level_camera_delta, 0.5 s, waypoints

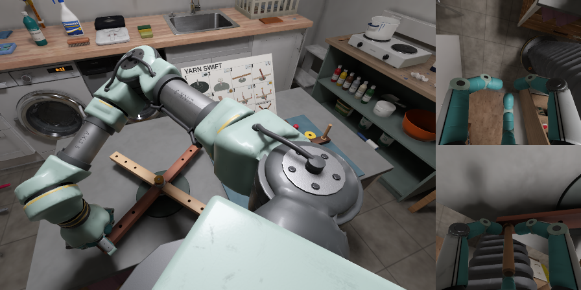R -290 565 188, 0 100 0, 93 -1 38, 24, tips 0 -20 133, 17 10 132, -17 10 133. L -466 340 -182, 0 100 0, 47 0 88, 22, tips 0 19 133, 17 -10 133, -16 -9 133. Base. Head -61 47. Camera 635, 0 73 68, 100 0 0

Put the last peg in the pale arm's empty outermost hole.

R499429503501501500501t500500499i500500500m500500500 L500500500501500500501t500501500i500500500m500499500 B500500500
